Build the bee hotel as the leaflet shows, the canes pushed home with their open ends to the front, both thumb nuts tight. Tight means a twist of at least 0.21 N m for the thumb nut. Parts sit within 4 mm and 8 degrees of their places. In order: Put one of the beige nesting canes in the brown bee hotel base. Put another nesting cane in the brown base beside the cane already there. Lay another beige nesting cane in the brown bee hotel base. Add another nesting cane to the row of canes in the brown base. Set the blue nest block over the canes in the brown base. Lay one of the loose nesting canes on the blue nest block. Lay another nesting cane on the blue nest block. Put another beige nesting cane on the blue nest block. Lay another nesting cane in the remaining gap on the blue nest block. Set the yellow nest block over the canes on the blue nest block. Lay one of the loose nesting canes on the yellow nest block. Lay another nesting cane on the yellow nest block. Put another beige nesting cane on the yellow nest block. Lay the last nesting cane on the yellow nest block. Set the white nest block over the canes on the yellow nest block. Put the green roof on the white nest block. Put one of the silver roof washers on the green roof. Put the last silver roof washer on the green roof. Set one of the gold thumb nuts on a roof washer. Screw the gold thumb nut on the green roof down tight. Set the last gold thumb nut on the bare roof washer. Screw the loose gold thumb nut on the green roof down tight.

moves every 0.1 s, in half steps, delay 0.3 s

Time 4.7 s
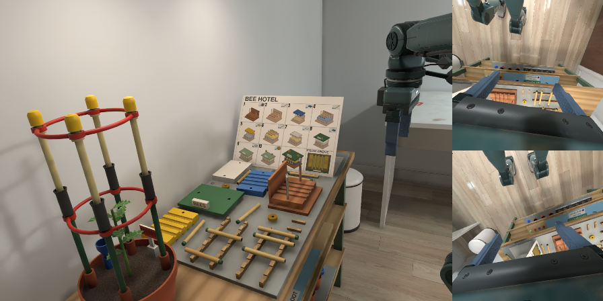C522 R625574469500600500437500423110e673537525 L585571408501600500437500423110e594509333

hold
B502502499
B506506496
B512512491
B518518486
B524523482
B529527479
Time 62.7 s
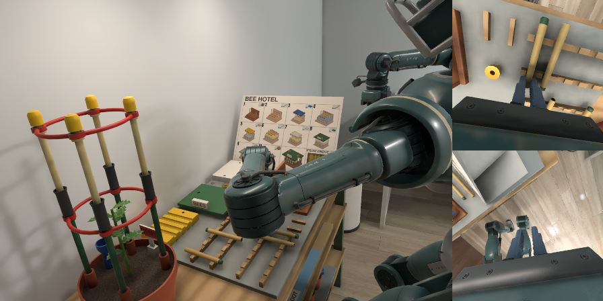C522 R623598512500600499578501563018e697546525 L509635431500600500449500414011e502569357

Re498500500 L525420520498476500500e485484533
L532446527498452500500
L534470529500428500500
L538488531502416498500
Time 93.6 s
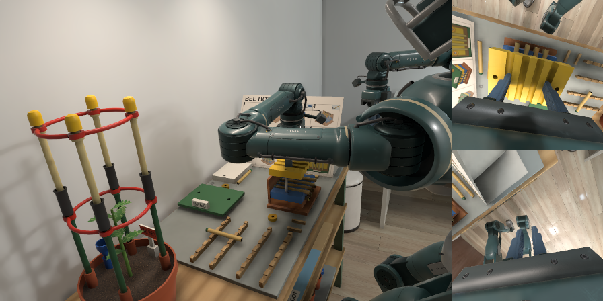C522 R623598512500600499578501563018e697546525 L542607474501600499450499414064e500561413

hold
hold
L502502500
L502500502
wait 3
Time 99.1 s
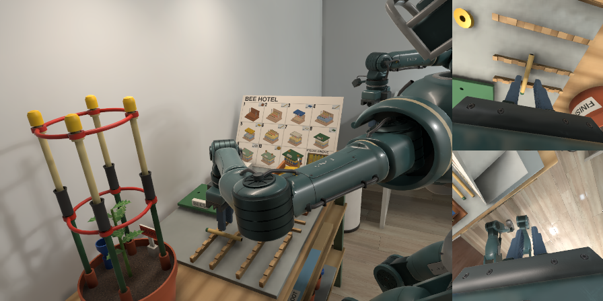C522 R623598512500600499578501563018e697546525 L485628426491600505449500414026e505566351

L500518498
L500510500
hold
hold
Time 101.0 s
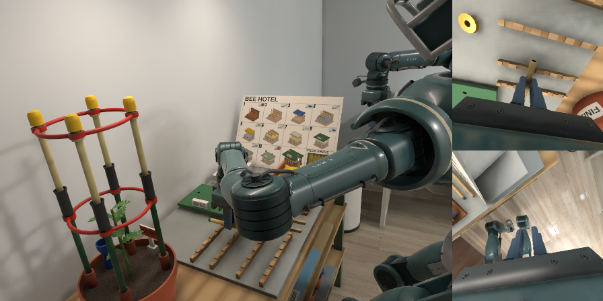C522 R623598511500600499578501563018e697546525 L492627431491599505449500414011e503566354

L581460546e479494567
L579460548500498500500
L579462548
L581462548
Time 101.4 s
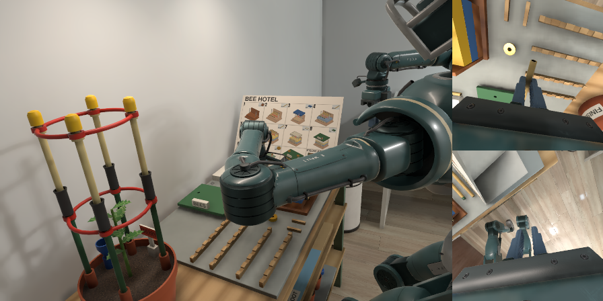C522 R623598511500600499578501563018e697546525 L506619440491599505449500414011e500565363

L581460548
L579462548
L577466546e507476595
L563488537
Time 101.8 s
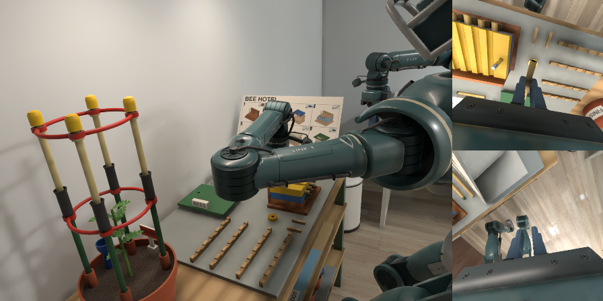C522 R623598512500600499578501563018e697546525 L523611451490599505450499414011e496564381

L546510528
L525516514
hold
hold
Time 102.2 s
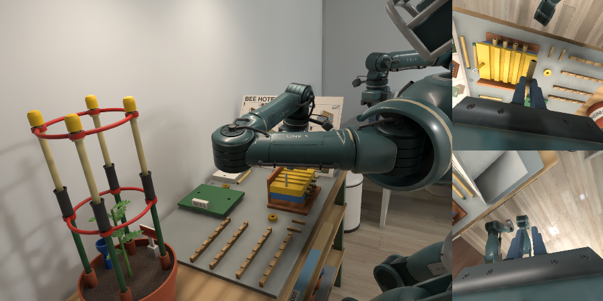C522 R623598512500600499578501563018e697547525 L539605460490599505450499414011e497560400

hold
L498526504
L498550504502500498500
L498556502
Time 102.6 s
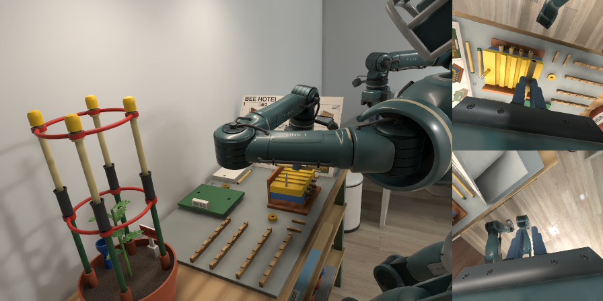C522 R623597512500600499578501563018e697547525 L542607462491599505450500414011e498561404

L498546502
L498534502
L498520504
L496508504
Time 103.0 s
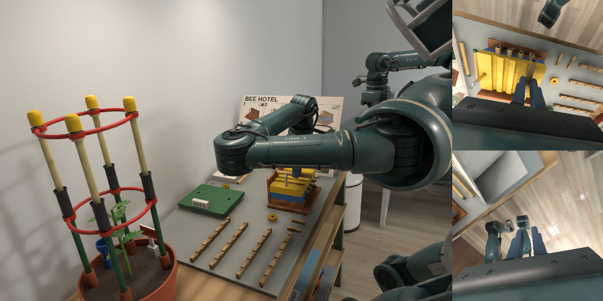C522 R623598512500600499578501563018e697547525 L542615463492599506450501414011e497565403

L494504504
hold
L498500500500500500510
L500500500500500500507
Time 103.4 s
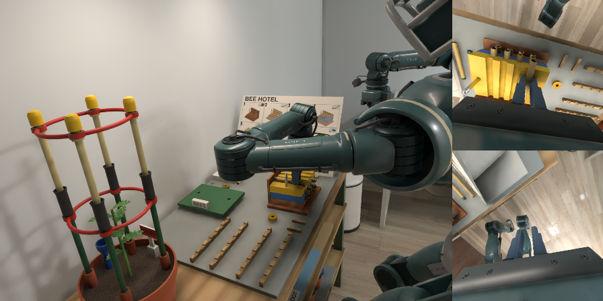C522 R623598512500600499578501563018e697547525 L541620463491599506450501414011e497567403

hold
hold
hold
hold
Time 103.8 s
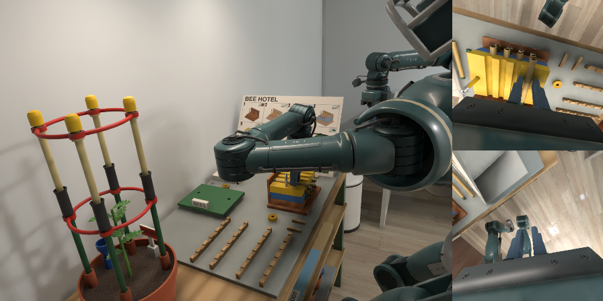C522 R623598512500600499578501563018e697547525 L540620463491599506450501414018e497568403

L499466508
L500436522498500500508
L504440552493502491500
L508466583487502483500
L508482603486504479500
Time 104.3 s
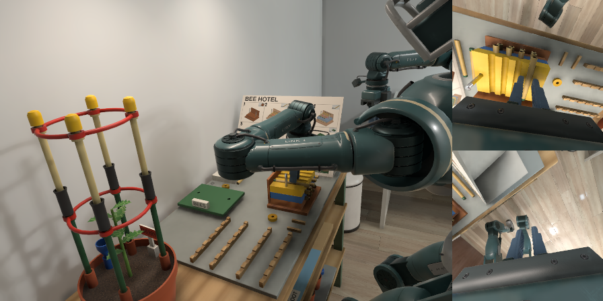C522 R623598511500600499578501563018e697547525 L540615465491599506450501414018e497567403

L510492607486504479500
L510496609488504479500
L508502607487504481500
L506522599487504481500
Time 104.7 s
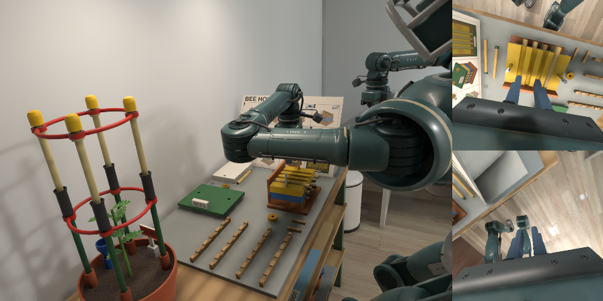C522 R623598512500600499578501563018e697547525 L542608482504600497448500415026e501563417

L507546589489502483500
L503568558495502490500
L500572528
L497550508
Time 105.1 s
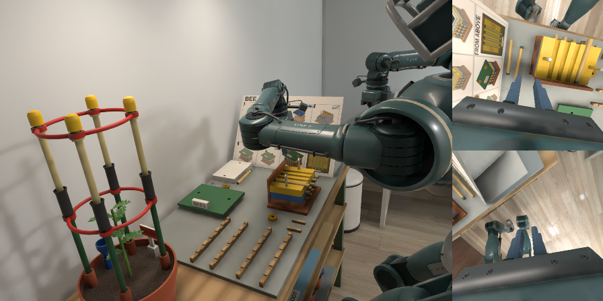C522 R623598512500600500578501563018e697547525 L543611504519597487445499416026e513565437

hold
hold
hold
L500528500500500500496
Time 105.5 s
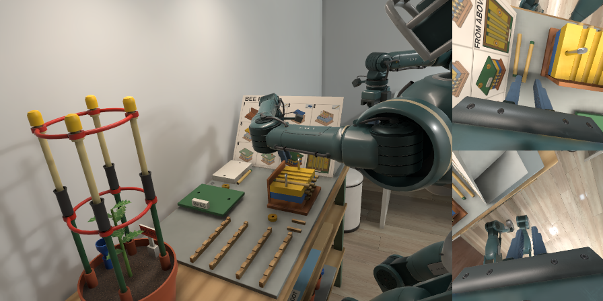C522 R623598512500600499578501563018e697547525 L544622509522596485445500417026e520571443

L502556500
L502566498
L502556498
L500544500
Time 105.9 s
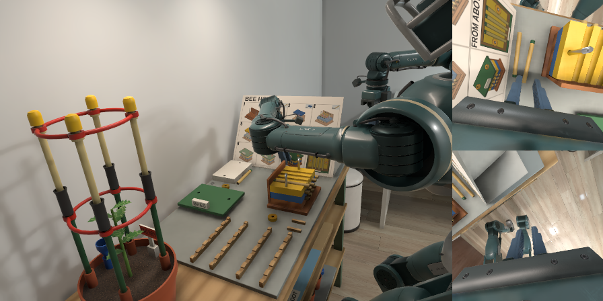C522 R623598511500600499578501563018e697547525 L544626509522596485445500417022e520572443

L500536500
L500524500
L500514500
hold
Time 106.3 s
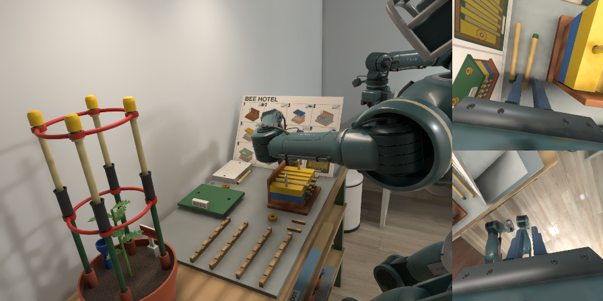C522 R623598512500600499578501563018e697547525 L544637509522596485445500417022e521578443

L500502500
L500500500500498500478
hold
L500500500500500500500
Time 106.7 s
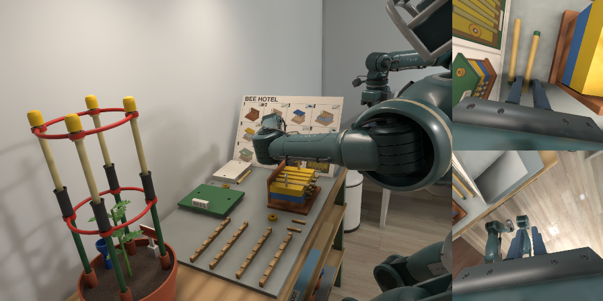C522 R623598512500600499578501563018e697547525 L544640509522596485445500417022e521579443

hold
hold
hold
L500464500
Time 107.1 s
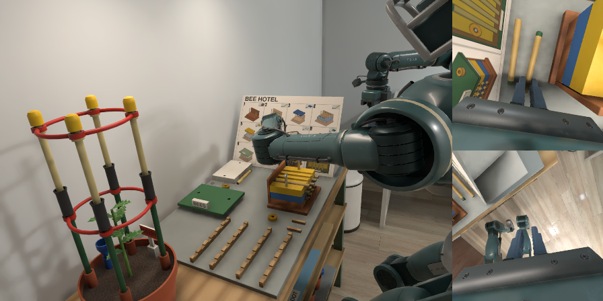C522 R623598512500600499578501563018e697547525 L544640509522596485445500416011e521579443

L500426500
L500398500
L502396496500498500500
L505402488500486500500
L510418481500470500500
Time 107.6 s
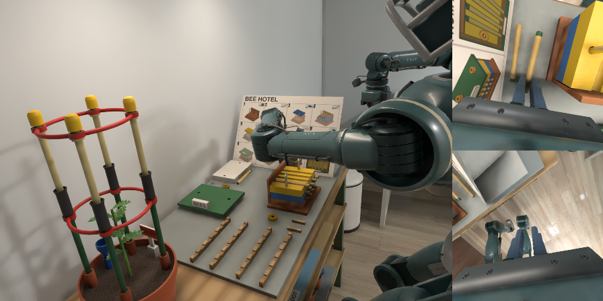C522 R623598512500600499578501563018e697547525 L544632509522597486445500416011e520576443

L512444477500446500500e468476467
L514468479500424498500e463484459
L516482479500412498500
L514488477500410498500
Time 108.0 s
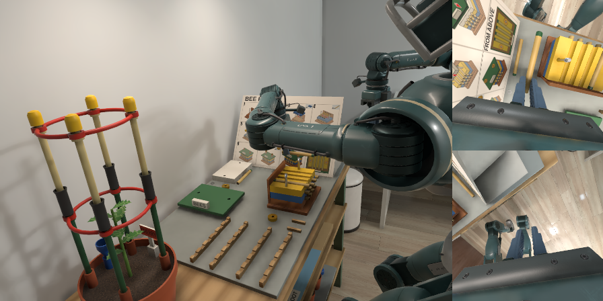C522 R623598512500600499578501563018e697547525 L545612507523597488454500411011e517567441

L514490473500410498500
L514494471500410498500
L514494471500410498500
L512494471500410498500
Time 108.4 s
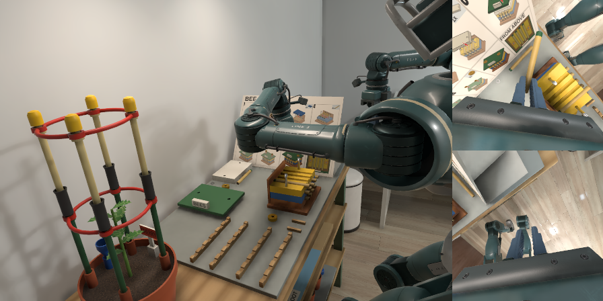C522 R623598512500600499578501563018e697546525 L548607503525597503512500401011e509564431

L510492469500410498500
L510494469500410498500
L510494469500410500500
L511494467500410500500
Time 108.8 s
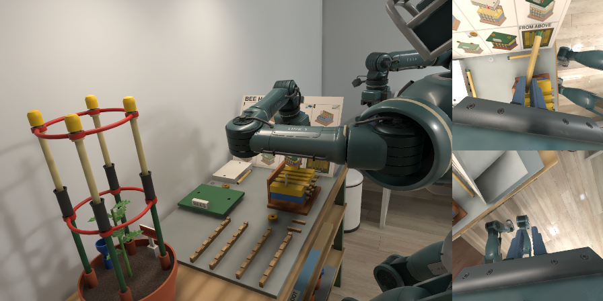C522 R623598512500600499578501563018e697546525 L551605497518597518570500429011e504563422

L511494467500410498500e504476504
L509492467500410498500e507474511
L509494465500410498500e511478517
L509494463500410500500e514480523
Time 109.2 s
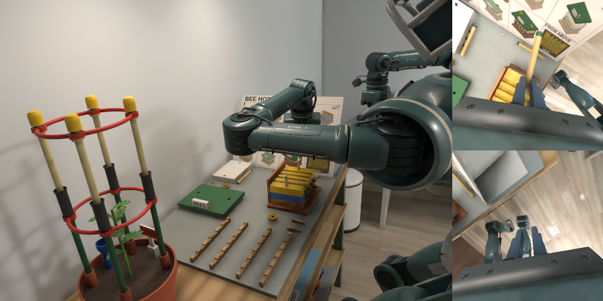C522 R623598512500600499578501563018e697546525 L553604490503597526599500486011e503559419

L509496465500410500500e518478527
L508502469500414498500
L508516473500432498500
L506526476500452500500
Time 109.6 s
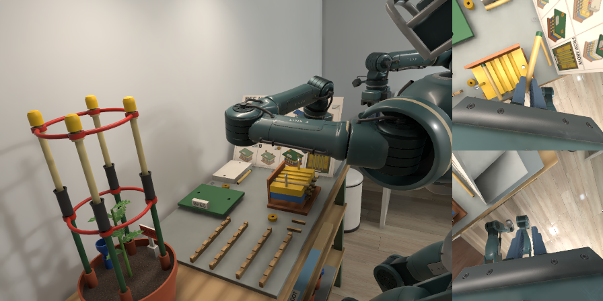C522 R623598512500600499578501563018e697546525 L555602482487597523587500549011e504554422

L505522486500476500500
hold
hold
hold
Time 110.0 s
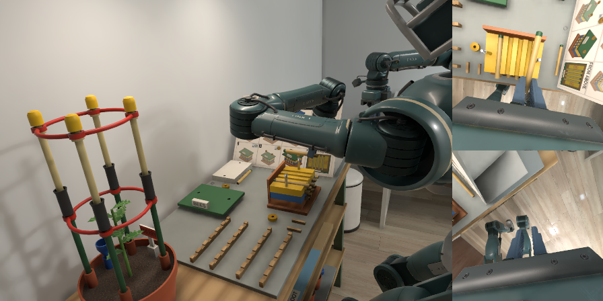C522 R623598512500600499578501563018e697546525 L557605476478596514553500584011e507553427

L498526502
L498550504500498498500
L498558504
L498548504
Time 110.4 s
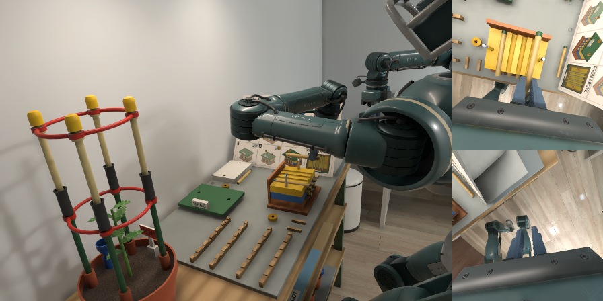C522 R623597512500600499578501563018e697546525 L557607476477597513550500586011e507554427

L498532502
L496518502
L494510504
L494506504
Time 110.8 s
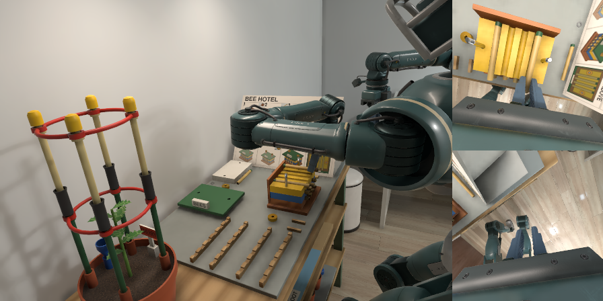C522 R623598512500600499578501563018e697546525 L557618477478597513550500587011e507560428

hold
L498500500500500500510
L500500500500500500507
hold
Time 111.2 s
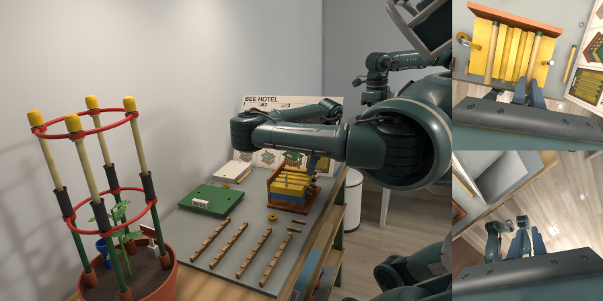C522 R623598512500600499578501563018e697546525 L556620477478597513550500587011e507562427

hold
hold
hold
hold
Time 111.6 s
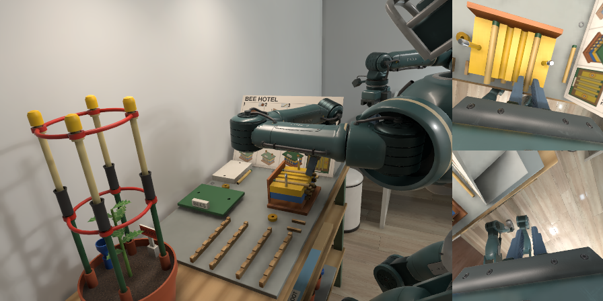C522 R623598512500600499578501563018e697546525 L556620477478597513550500587018e506562427

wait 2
L509480515498500498508
L517464533494500494500
L534478559493500487500
L542506577489500483500
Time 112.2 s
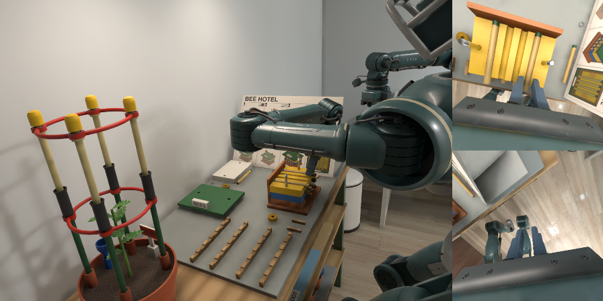C522 R623598512500600499578501563018e697546525 L556620477478597513550500587018e506562427

L529522591487500481500
L505524593488500479500
L475524588488500477500
L454522581490500479500
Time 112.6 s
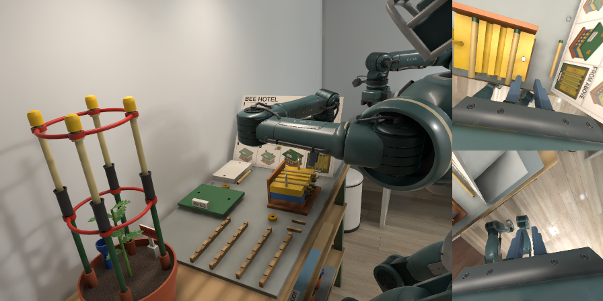C522 R623597511500600500578501563018e697546525 L562616488486599508550500587026e512561436

L445518568491500481500
L448514552493500485500
L468510530497500492500
L487504509
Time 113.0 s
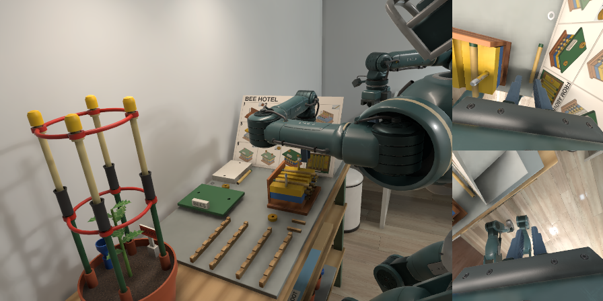C522 R623598512500600500578501563018e697546525 L558621506502600498550501587026e519567443

hold
hold
L498526502500500502494
L498552500
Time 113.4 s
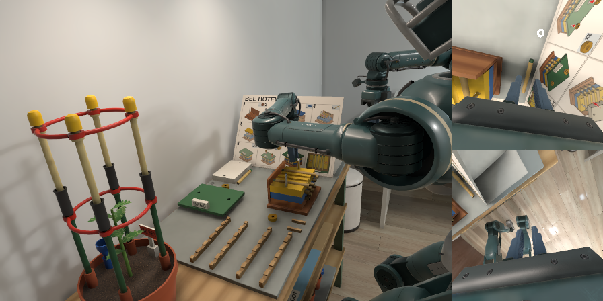C522 R623598512500600499578501563018e697546525 L551623513510599494550500587026e522569445

L500560500
L498552500
L500542500
L500534500500498498500
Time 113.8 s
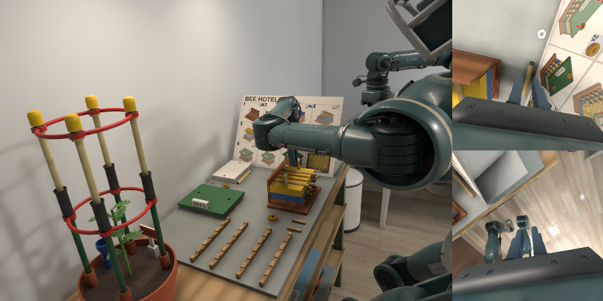C522 R623598512500600499578501563018e697546525 L551628513509599495550500587020e522571445

L500522500
L500514500500500500500
L500506500
hold
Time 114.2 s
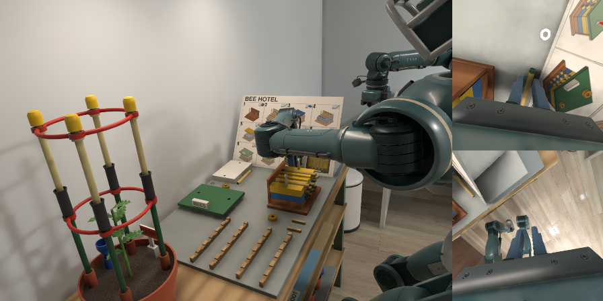C522 R623598512500600499578501563018e697546525 L551638513509599495549500587020e523576445

hold
L500500500500500500481
hold
hold
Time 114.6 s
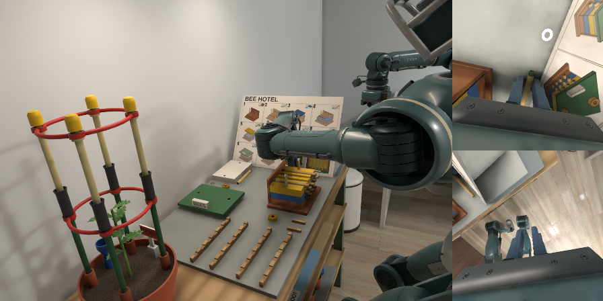C522 R623598512500600499578501563018e697546525 L551640513509599495549500587020e523577445

hold
hold
hold
hold
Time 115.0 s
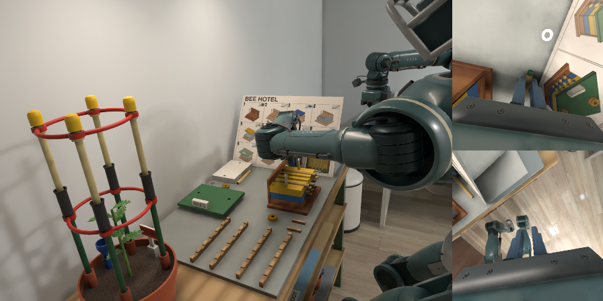C522 R623598512500600499578501563018e697546525 L551640513509599495549500587011e523577445

hold
L500464500
L500428500
L498406500
L498400496
L493400481
L487408463
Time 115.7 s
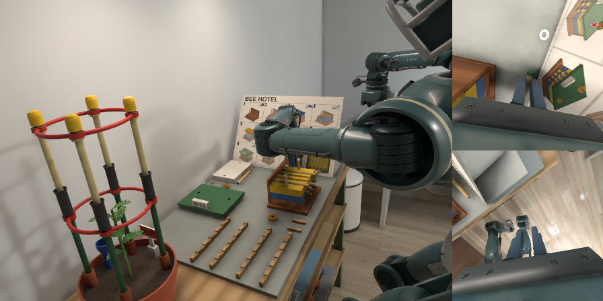C522 R623598512500600499578501563018e697546525 L551632513509599495549500587010e522573445

L475432438
L466454417
L463474405
L463482403
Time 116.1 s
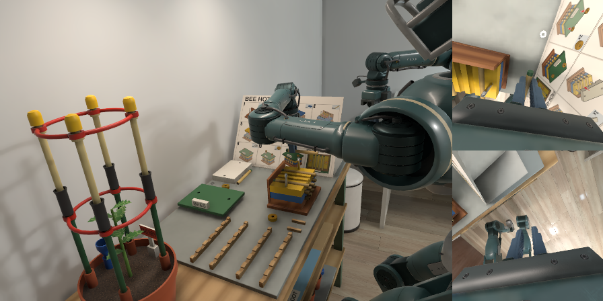C522 R623598512500600499578501563018e697546525 L549612509509599495549500587010e518563442

L462486401
L463490405
L470508421498502500500
L478528444
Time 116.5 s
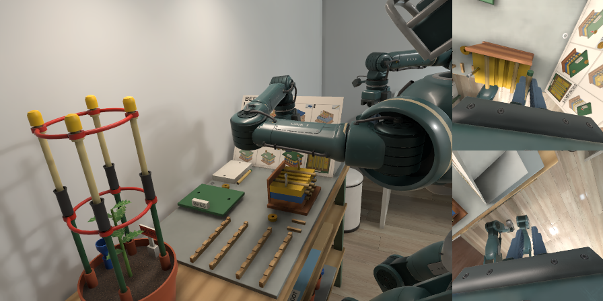C522 R623598512500600499578501563018e697546525 L542604491509599495549500587010e506561426

L488526471
hold
hold
hold
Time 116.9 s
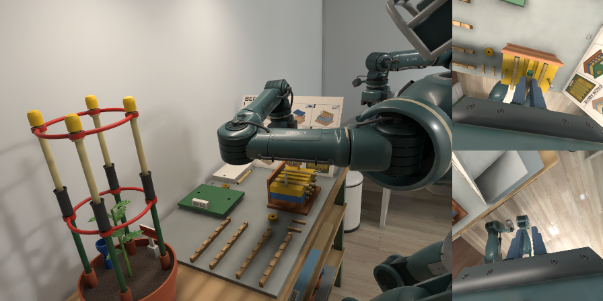C522 R623598511500600499578501563018e697546525 L536605474509599495550500587010e499562410

hold
L500526502
L500550504
L498558504e498516496
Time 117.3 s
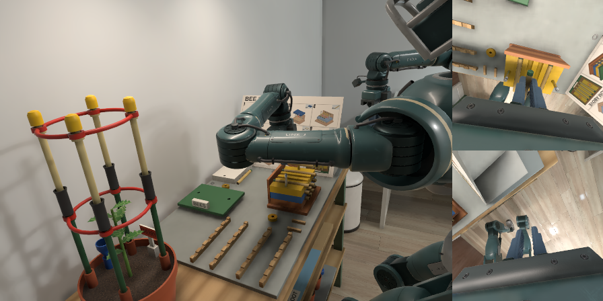C522 R623598512500600499578501563018e697546525 L536607473509599494550500587010e499563409

L498548502502500500500e498512494
L496532502e498510494
L496520502e500512498
L496510504
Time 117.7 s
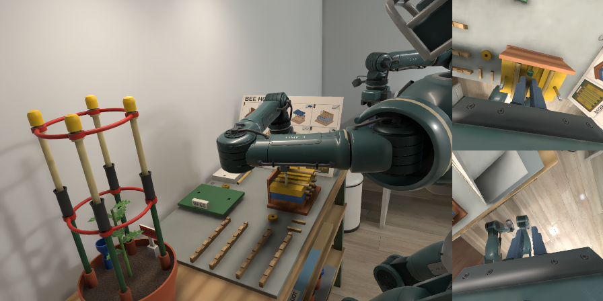C522 R623598512500600499578501563018e697547525 L535615474509599494550501587010e499566409

L494504504
L496500504
L498500502500500500510
L498500502500500500507
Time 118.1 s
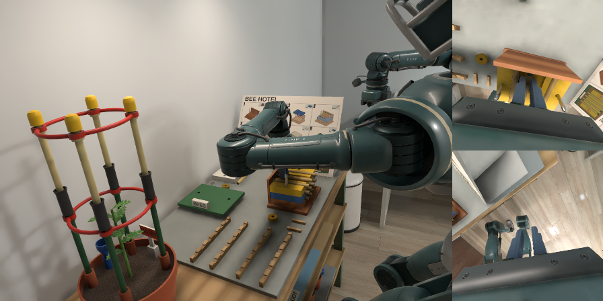C522 R623598512500600499578501563018e697546525 L535620474509599495550500587010e499568409

hold
hold
hold
hold
